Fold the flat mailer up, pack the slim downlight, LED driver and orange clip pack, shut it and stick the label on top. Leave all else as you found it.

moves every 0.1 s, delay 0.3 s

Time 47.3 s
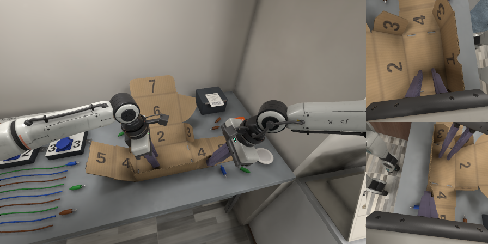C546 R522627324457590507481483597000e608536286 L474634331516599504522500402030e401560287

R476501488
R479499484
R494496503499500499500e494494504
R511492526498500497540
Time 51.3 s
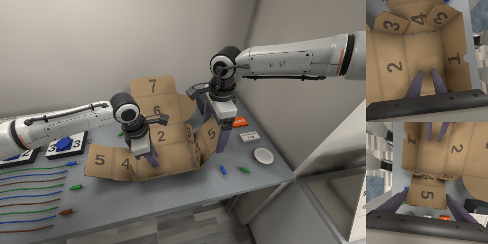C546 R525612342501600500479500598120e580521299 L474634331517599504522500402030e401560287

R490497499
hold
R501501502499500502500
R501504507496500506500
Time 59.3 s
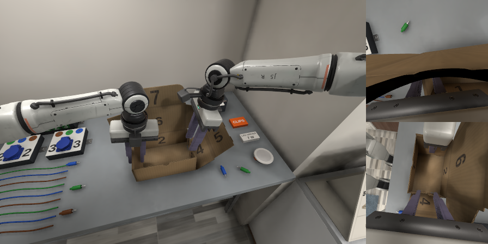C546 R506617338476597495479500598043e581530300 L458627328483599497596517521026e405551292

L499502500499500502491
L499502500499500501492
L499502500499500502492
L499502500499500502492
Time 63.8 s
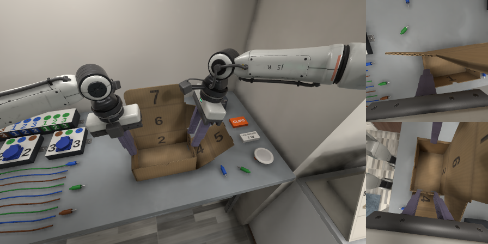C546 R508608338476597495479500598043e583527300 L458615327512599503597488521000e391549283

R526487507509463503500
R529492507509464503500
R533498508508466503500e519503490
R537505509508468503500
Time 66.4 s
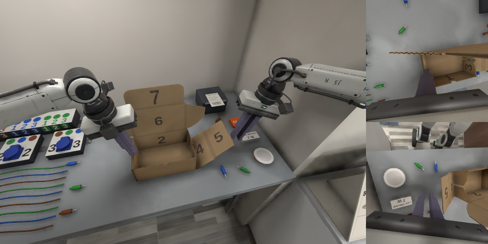C546 R546620346472596493404472506014e605539288 L458615327518598504596482520000e386550279

R467476496504484505500
R460474496505483505516
R461479495504489502500
R467487495501497499508
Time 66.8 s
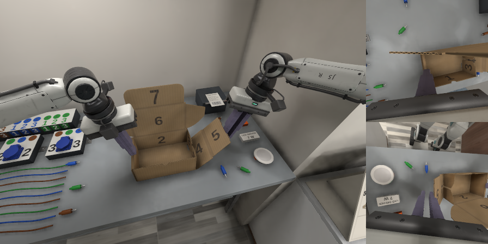C546 R535612344467594493406467494014e603537290 L458615328518598504596482520000e386549279

R469493494500500497500
R468497494501500496508
R469504494501500496500e477493510
R471510495501500496508
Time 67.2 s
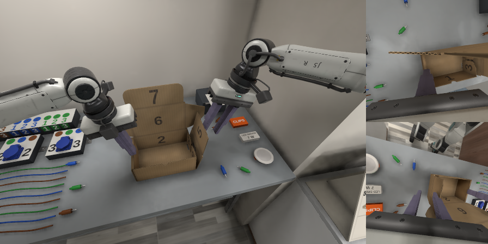C546 R521604341467594493408466480038e596534294 L458615328518598504596482520000e386549280

R477515497501500496500
R484519498500500496512
R490522499500500496500
R494524500501500496503
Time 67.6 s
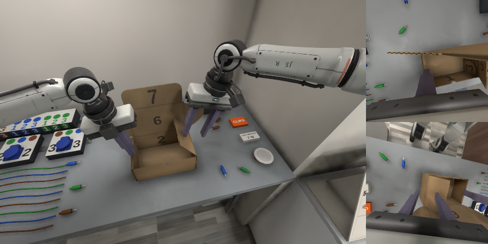C546 R506606338474596495406473479054e586531299 L458615328518598504596482520000e386549280

R498524500501500496500
R500522501501500495490
R500520501502500490500
R499518501503500486481
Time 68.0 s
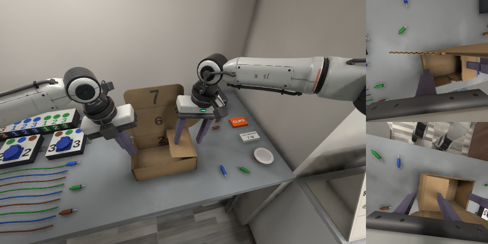C546 R503615338480598496404479479068e579534301 L458615328518598504596482520000e386549280

R501515501503500483500
R505513502503500482494
R506514502503500483500
R507513503503500486490
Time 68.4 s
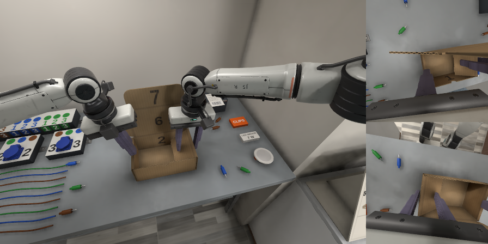C546 R503623338495600499402495479049e571536303 L458615328518598504596481520000e386549280

R507508503502500492500
R504503501501500498490
R506502502
R506501502500500499490
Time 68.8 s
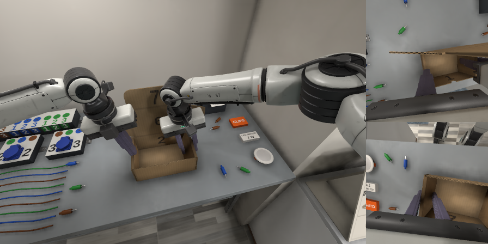C546 R505627338518598504404518479035e557536304 L458615328518598504596482520000e386549280

R507501502500500498490
R507501502500500497490
R505501502500500497490
R504501501500500497490
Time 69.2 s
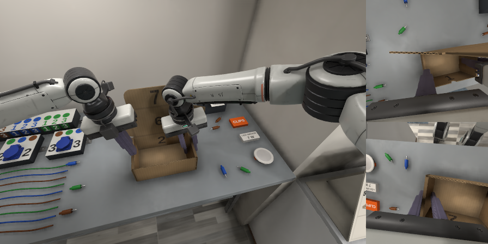C546 R506627339516599504404516479024e558535304 L458615328518598504596481520000e386549280

R502501501500500498492
R502502501500500498492
R502502501500500497492
hold
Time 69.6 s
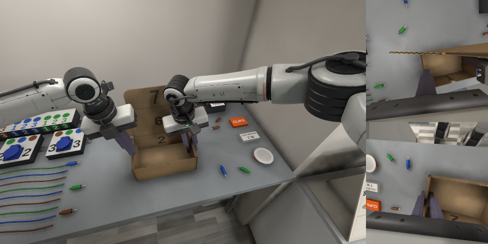C546 R507626339517599504404517479016e559535304 L458615328518598504596481520000e386549279

hold
R503506501501500493500
R504508501502500489500
R504508501503500487500
R505509502503500487491
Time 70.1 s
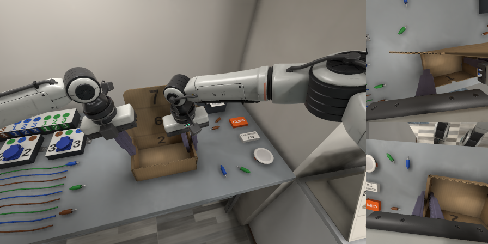C546 R507626339516599503404516479015e559535304 L458615328518598504596482520000e386549280

R504509501502500491490
R503508501501500494515
R502506501
R498497501
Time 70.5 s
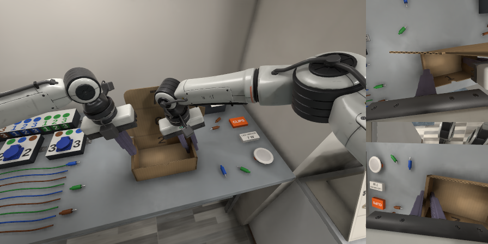C546 R508627339527596506406527480021e552535303 L458615328518598504596481520000e386549280

hold
R500497501500500500500
R498486501498500507500
R495473500497500515500
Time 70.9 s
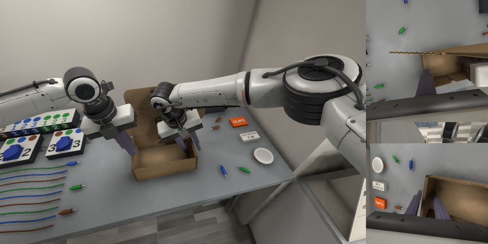C546 R508628339531595506407532480036e550536303 L458615328518598504596481520000e386549279

R495465500496500518500
R496466500496500517500e537483498
R497479501497500510500
R499493501
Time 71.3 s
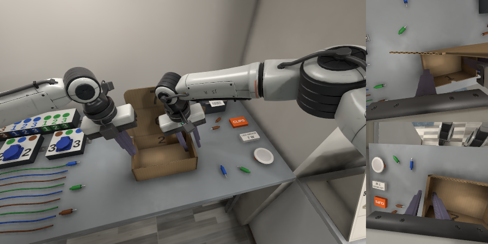C546 R508621339521598505405522479036e557532303 L458615328518598504596481520000e386549279

hold
R500501501500500500464
hold
hold
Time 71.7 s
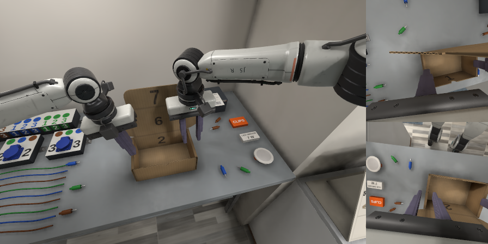C546 R506611338505600501402505479036e567527303 L458615328518598504596481520000e386549279

hold
hold
hold
R499503501
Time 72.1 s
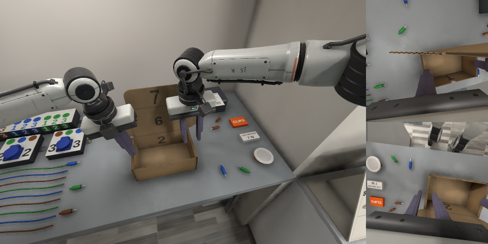C546 R507611338505600501402505479026e567527303 L458615328518598504596481520000e386549279

R499509501
R499514501
R499515501
R499514501
